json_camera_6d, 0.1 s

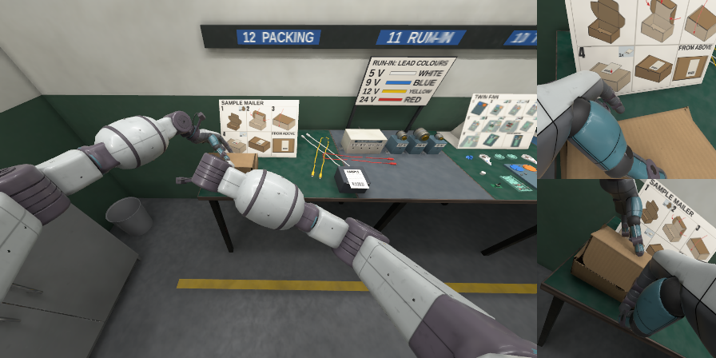R -163 33 713, 0 63 78, 3 -78 63, 0, tips 21 49 152, 26 66 155, 9 55 86. L -196 -112 857, 59 74 33, -6 45 -89, 77, tips 44 13 150, 22 -115 155, 9 -53 91. Base. Head 0 46. Camera 648, 0 -70 -72
{"right": {"position": [-0.163, 0.033, 0.713], "rotation": [-0.999, -0.022, 0.023, 0.032, -0.778, 0.628], "gripper": 0.000, "thumb": [0.021, 0.049, 0.152], "index": [0.026, 0.066, 0.155], "middle": [0.009, 0.055, 0.086]}, "left": {"position": [-0.196, -0.112, 0.857], "rotation": [0.804, -0.506, -0.314, -0.064, 0.450, -0.891], "gripper": 0.077, "thumb": [0.044, 0.013, 0.150], "index": [0.022, -0.115, 0.155], "middle": [0.009, -0.053, 0.091]}, "base": [0.000, 0.000, 0.000], "head": [0.002, 0.802]}

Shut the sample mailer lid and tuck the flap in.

{"right": {"position": [-0.162, 0.032, 0.716], "rotation": [-0.999, -0.022, 0.024, 0.032, -0.776, 0.630], "gripper": 0.000, "thumb": [0.022, 0.053, 0.152], "index": [0.026, 0.063, 0.154], "middle": [0.009, 0.054, 0.086]}, "left": {"position": [-0.191, -0.089, 0.876], "rotation": [0.825, -0.453, -0.338, -0.037, 0.554, -0.832], "gripper": 0.062, "thumb": [0.011, -0.011, 0.152], "index": [0.022, -0.115, 0.155], "middle": [0.008, -0.055, 0.094]}, "base": [0.000, 0.000, 0.000], "head": [0.003, 0.803]}
